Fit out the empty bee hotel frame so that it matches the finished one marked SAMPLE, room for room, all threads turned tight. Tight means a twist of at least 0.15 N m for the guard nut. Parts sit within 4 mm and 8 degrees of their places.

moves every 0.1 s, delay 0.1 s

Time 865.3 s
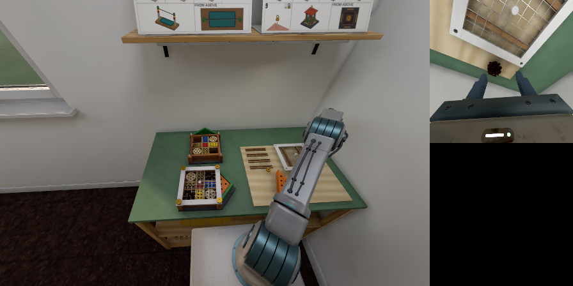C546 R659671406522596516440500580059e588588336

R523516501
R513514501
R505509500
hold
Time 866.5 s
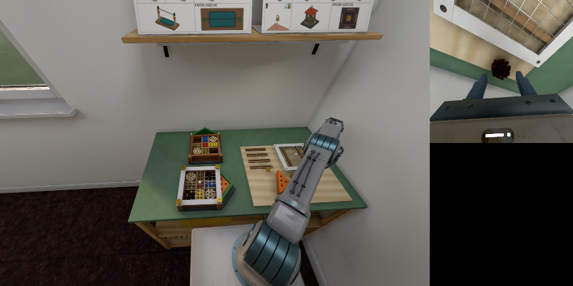C546 R665683407523596517439500579059e593602336

R500506500
R500502500
hold
hold
R500499500500500500469
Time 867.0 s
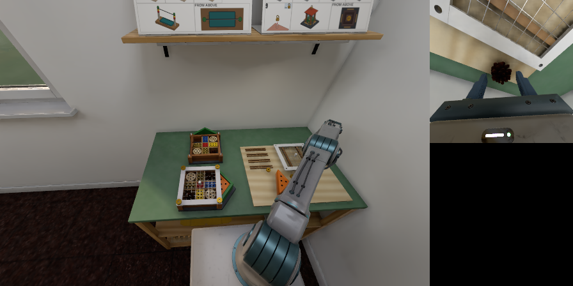C546 R665685407523596517439500579059e593603336

hold
hold
R500500500
R500499500
R500490500
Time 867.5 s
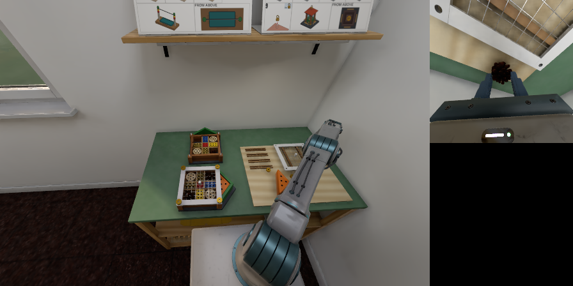C546 R665685407523596517439500579038e593603336

R497480500500498500500
R483475502500492500500
R467476504500485500500
R451480506499478500500
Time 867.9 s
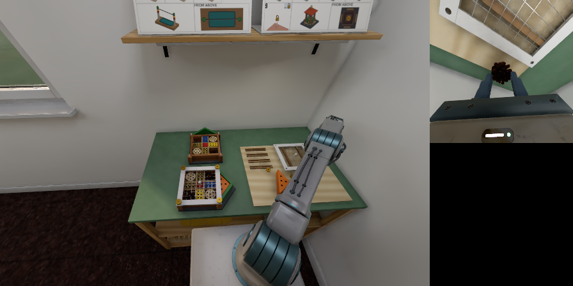C546 R658676408521596520431500572038e590589335

R441486507499473500500
R436490508500470500500
R436491508500470500500e489468489
R436492507499470501500
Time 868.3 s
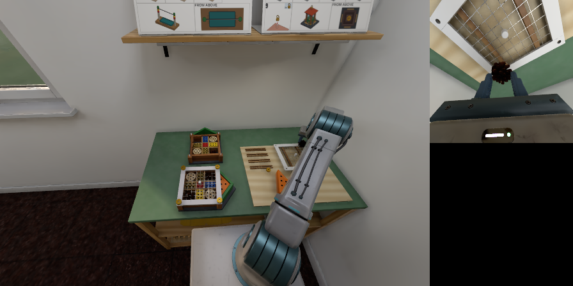C546 R632671412511596526407501537038e583572332

R436493507499470501500
R436494507500470500500
R436494507500471500500
R437494506500471500500
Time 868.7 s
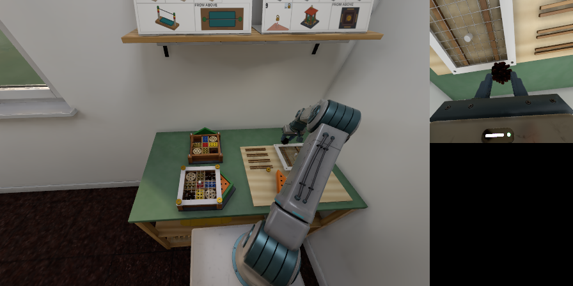C546 R605668415499596528400501493038e578564329

R436495506500470501500
R436495505500470501500
R437495505499470500500
R437495506500470500500
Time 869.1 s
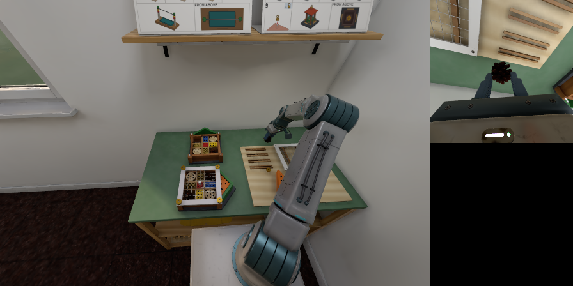C546 R578666418486596524413500450038e574561330

R436496505500470500500
R437497504500471500500
R437496505499471500500
R437497505499470500500
